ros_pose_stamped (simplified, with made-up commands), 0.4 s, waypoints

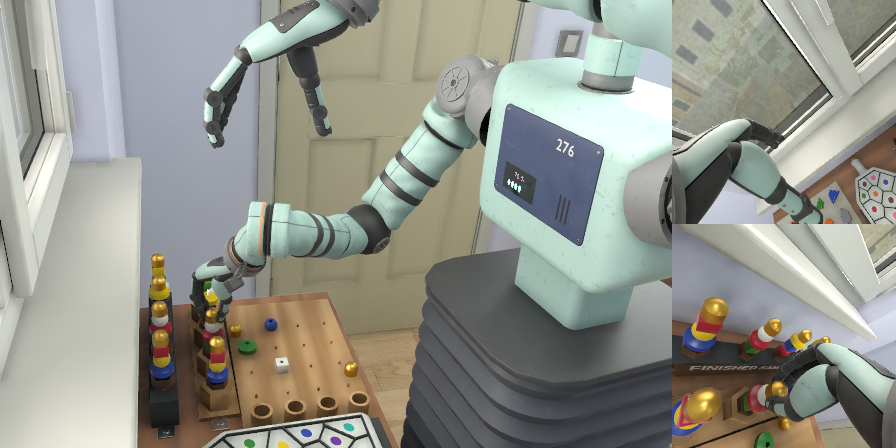R 476 -220 124, 0 1 -100, 59 -80 -1, 15, tips 13 26 104, 20 53 105, 5 54 105. L 482 84 530, 0 0 -100, -100 0 0, 81, tips 13 10 103, 18 -89 104, 3 -90 105. Base. Camera 637 590 705, -36 -82 -45, -93 37 8
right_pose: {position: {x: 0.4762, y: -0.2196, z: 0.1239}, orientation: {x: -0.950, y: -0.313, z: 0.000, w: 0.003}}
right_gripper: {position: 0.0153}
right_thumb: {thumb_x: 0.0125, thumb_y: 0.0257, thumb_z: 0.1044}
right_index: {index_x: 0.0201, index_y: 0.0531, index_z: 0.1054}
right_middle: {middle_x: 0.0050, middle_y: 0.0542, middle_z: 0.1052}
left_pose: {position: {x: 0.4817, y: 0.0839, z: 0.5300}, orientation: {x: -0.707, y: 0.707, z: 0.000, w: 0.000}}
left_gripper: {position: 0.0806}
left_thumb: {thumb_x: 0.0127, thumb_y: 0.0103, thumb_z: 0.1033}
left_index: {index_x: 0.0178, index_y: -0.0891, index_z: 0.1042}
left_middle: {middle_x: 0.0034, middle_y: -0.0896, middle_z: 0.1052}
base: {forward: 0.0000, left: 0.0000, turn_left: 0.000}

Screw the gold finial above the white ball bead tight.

right_pose: {position: {x: 0.4769, y: -0.2203, z: 0.1239}, orientation: {x: -0.950, y: -0.314, z: 0.001, w: 0.001}}
right_gripper: {position: 0.0142}
right_thumb: {thumb_x: 0.0127, thumb_y: 0.0254, thumb_z: 0.1043}
right_index: {index_x: 0.0201, index_y: 0.0533, index_z: 0.1055}
right_middle: {middle_x: 0.0051, middle_y: 0.0544, middle_z: 0.1054}
left_pose: {position: {x: 0.4821, y: 0.0835, z: 0.5298}, orientation: {x: -0.707, y: 0.707, z: 0.001, w: 0.000}}
base: {forward: -0.0001, left: 0.0000, turn_left: 0.000}
